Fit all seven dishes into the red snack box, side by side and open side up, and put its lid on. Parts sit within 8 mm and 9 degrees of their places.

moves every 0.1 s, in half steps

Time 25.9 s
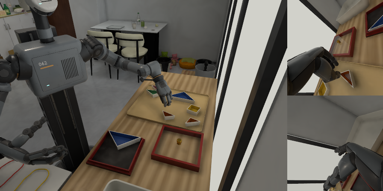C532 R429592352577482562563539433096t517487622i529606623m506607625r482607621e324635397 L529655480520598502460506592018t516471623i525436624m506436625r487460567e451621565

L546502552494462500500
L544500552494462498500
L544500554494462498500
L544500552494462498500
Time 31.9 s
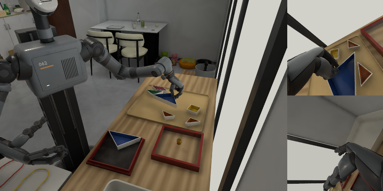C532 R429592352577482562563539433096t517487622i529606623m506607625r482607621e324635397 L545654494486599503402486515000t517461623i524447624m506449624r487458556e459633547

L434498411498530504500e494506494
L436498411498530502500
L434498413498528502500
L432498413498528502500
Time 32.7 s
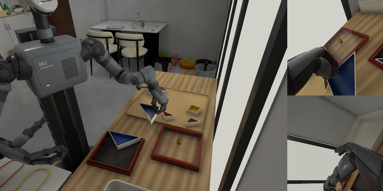C532 R429592352577482562563539433096t517487622i529606623m506607625r482607621e324635398 L515654457486599509418483554000t517461623i524447624m506449624r487458556e459637539

L426498419498526502500
L422498419498526502500
L421498423500526504500
L419498425500528504500i499517492m500519488r500499500
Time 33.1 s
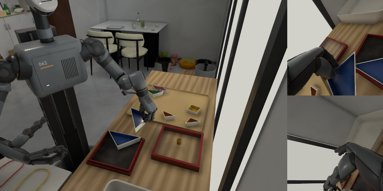C532 R429592352577482562563539433096t517487622i529606623m506607625r482607621e324635398 L497654440486598512430482569000t517461623i524447624m506449624r487458556e462638531

L419498427500528502500
L417498429500526502500
L413500434500526502500
L411502436500526502500
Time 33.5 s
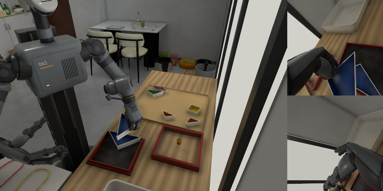C532 R429592352577482562563539433096t517487622i529606623m506607625r482607621e324635398 L479654425488598515446481582000t517461623i524446624m506449624r486457556e464640521

L407508440500526502500
L410516444500526502500
L416530452500524504500
L426542461500520504500
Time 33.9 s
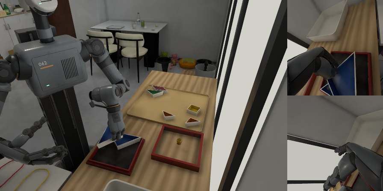C532 R429592352577482562563539433096t517487622i529606623m506607625r482607621e324635398 L459659414490598518462480590000t517461623i524446624m506449624r486457556e462641511

L447540474500514502500
L465530483500510500500
L482514493
hold
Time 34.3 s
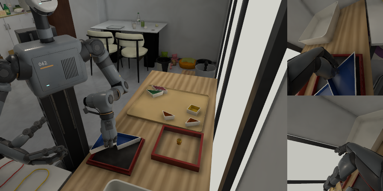C532 R429592352577482562563539433096t517487622i529606623m506607625r482607621e324635397 L453665411491598518468480592000t517461623i524446624m506449624r486457556e460642509

hold
hold
hold
L496506500500502502500
L494512500498504502500
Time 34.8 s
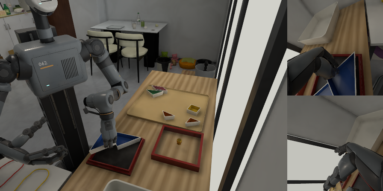C532 R429592352577482562563539433096t517487622i529606623m506607625r482607621e324635397 L452666411491598518469480593000t517461623i524446624m506449624r486457556e460643509

L496516500
L498518500
L500524500
L500530500
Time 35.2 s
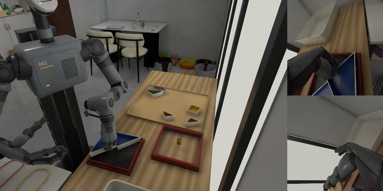C532 R429592352577482562563539433096t517487622i529606623m506607625r482607621e324635397 L452670411491598518469480593000t517461623i524446624m506449624r486457556e459643511

L498530502
L498528502
L500520502
L498510502
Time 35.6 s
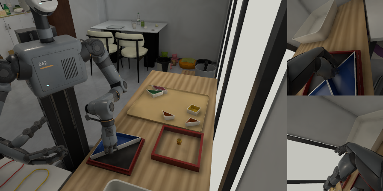C532 R429592352577482562563539433096t517487622i529606623m506607625r482607621e324635397 L452676411491598517469481593000t517461623i524446624m506449624r486457556e458643513

L498504502
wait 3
Lt502480492i499509496m500510494
L500500500t499500500i500501500m500501500
Lt500501500i500499500m500499500
